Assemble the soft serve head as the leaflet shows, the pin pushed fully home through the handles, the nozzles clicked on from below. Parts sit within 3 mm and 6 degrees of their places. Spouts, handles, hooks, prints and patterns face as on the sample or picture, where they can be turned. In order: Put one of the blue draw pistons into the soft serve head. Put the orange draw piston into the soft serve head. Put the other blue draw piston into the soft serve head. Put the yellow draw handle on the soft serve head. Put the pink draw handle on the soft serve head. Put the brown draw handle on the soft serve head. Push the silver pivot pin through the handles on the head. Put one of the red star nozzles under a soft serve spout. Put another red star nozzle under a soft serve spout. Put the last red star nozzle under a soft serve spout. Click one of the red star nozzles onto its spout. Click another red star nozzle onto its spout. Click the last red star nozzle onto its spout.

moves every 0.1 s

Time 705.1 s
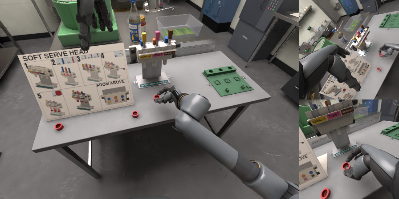C550 R513617358431567527543508590011t516527623i525565624m506545563r486543556e593610257 L466538342494600497481495402096t517513622i529394623m506393625r482393621e390521283 E500550

R491496512500513501500
R489495515501516501500
R487493516501518500500
R487493516501519500500
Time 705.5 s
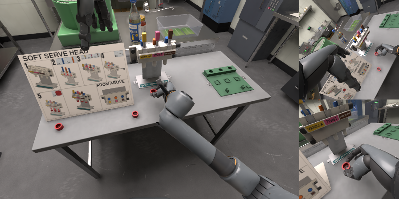C550 R508615365439566544564508576011t516527623i525565624m506545563r486543556e580615262 L466538342494600497481495402096t517513622i529394623m506393625r482393621e390521283 E500550

R487493516501518501500e466503519
R488493517500518501500e468499521
R487493517500518501500e469495524
R487494517501518501500e474491527
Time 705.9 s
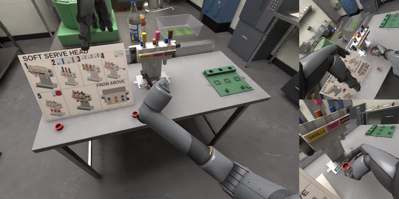C550 R503612373452565559582509556011t516527623i525565624m506545563r486543556e566615271 L466538342494600497481495402096t517513622i529394623m506393625r482393621e390521283 E500550

R488495518501518500500e477486530
R489496519500518500500e476483531
R490496520500519501500e473482528
R490497521501516501500
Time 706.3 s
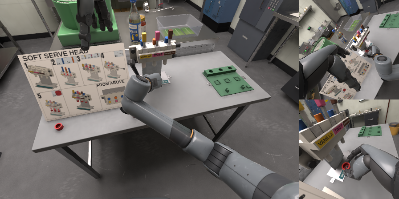C550 R499610382470564571594509531011t516527623i525565624m506545563r486543556e555608284 L466538342494600497481495402096t517513622i529394623m506393625r482393621e390521283 E500550

R491498523501512500500
R494500520500508500500t506522493
R496500514
R498500508
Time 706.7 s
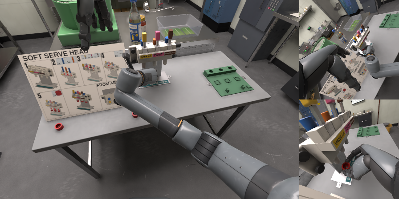C550 R497610390477563574597509522012t517527623i525565624m506545563r486543556e546602290 L466538342494600497481495402096t517513622i529394623m506393625r482393621e390521283 E500550

hold
hold
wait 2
R500499502
R500499505
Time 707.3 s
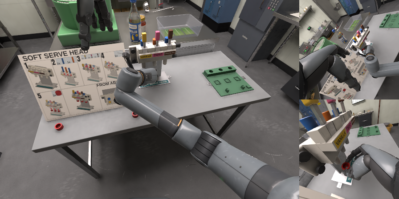C550 R497610390477563574597509522012t517527623i525565624m506545563r486543556e545601291 L466538342494600497481495402096t517513622i529394623m506393625r482393621e390521283 E500550

R499499510
R499499514500500499500
R499498513
R499496509
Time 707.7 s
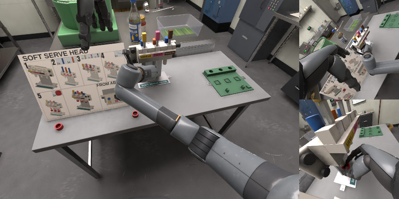C550 R496609395478564574597508522012t517527623i525565624m506545563r486543556e543598293 L466538342494600497481495402096t517513622i529394623m506393625r482393621e390521283 E500550

R499495504
R500493501
R500492500
R500492500
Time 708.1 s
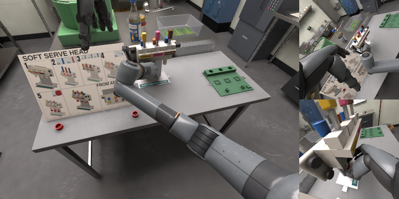C550 R496607397477564574597509522012t517527623i525565624m506545563r486543556e542597294 L466538342494600497481495402096t517513622i529394623m506393625r482393621e390521283 E500550

R500493500
R501493500
R501493500
R501493500
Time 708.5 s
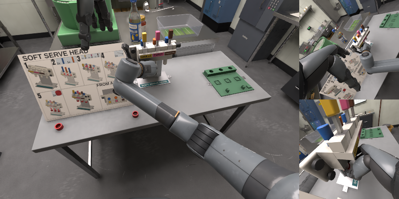C550 R496605396477564573597509522011t515527623i525564624m506545563r486543556e542596294 L466538342494600496481495402096t517513622i529394623m506393625r482393621e390521282 E500550

hold
hold
hold
R501500500e503499502
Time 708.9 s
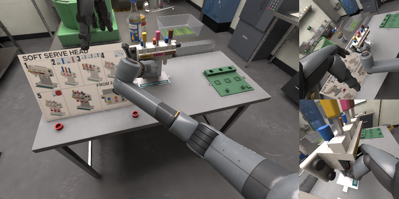C550 R496605396477564573597509522011t515527623i525564624m506545563r486543556e542596294 L466538342494600496481495402096t517513622i529394623m506393625r482393621e390521282 E500550

R501504500
R501504500
hold
hold
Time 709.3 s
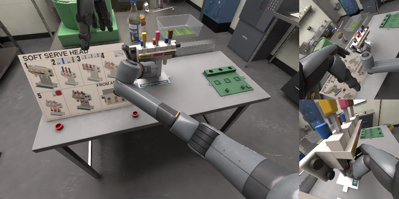C550 R496606397477564574597509523012t516527623i525564624m506545563r486543556e543596295 L466538342494600497481495402096t517513622i529394623m506393625r482393621e390521283 E500550

hold
R500502500
R500504500
R500508499
